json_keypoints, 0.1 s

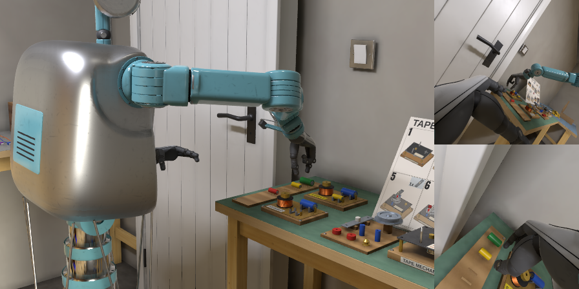R 630 -193 891, -1 -1 -100, 100 -1 -1, 18, tips 15 24 124, 15 70 125, 6 44 74. L 363 85 901, -14 -98 -14, -97 17 -19, 96, tips 15 12 123, 21 -106 124, 4 -106 125. Base. Camera -603 -1310 1342, 61 76 -22, 78 -62 0
{"right": {"points": [631.2, -191.9, 1010.6, 611.2, -192.4, 890.7, 649.6, -192.6, 890.5], "thumb": [15.3, 23.6, 124.5], "index": [15.4, 70.4, 125.4], "middle": [6.2, 43.7, 74.3]}, "left": {"points": [380.0, 202.8, 918.1, 306.7, 95.1, 889.9, 418.8, 75.4, 912.5], "thumb": [15.2, 12.0, 123.1], "index": [21.2, -105.6, 124.3], "middle": [4.1, -106.2, 125.3]}, "base": [0.0, 0.0, 0.000]}

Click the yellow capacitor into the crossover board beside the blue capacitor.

{"right": {"points": [632.3, -188.3, 1005.6, 613.1, -188.6, 885.6, 651.3, -188.9, 885.6], "thumb": [15.5, 23.1, 123.7], "index": [15.3, 70.6, 125.3], "middle": [6.2, 43.8, 74.5]}, "left": {"points": [379.8, 202.4, 918.2, 306.4, 94.8, 890.0, 418.5, 75.0, 912.6]}, "base": [-0.1, 0.0, 0.000]}
